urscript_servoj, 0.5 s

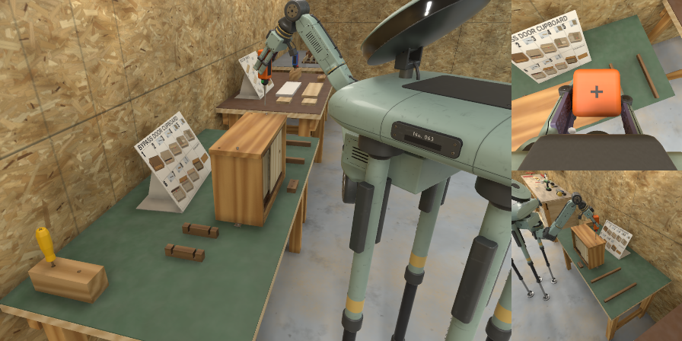R joints 45 110 -43 60 85 -105 2, 840 -116 481, 54 19 -82, 33 -94 -1, 41. Torso joints 605. Base. Camera -296 719 731, 74 -51 -45, -58 -82 -2
servoj([0.7882, 1.9159, -0.7543, 1.0487, 1.4764, -1.8257, 0.0320])
rq_move(167)
set_torso([0.605])
set_base([0.000, 0.000, 0.0000])

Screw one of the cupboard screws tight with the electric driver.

servoj([0.8167, 1.8630, -0.7581, 1.1124, 1.4577, -1.8090, 0.0403])
rq_move(212)
set_base([0.000, 0.000, 0.0001])
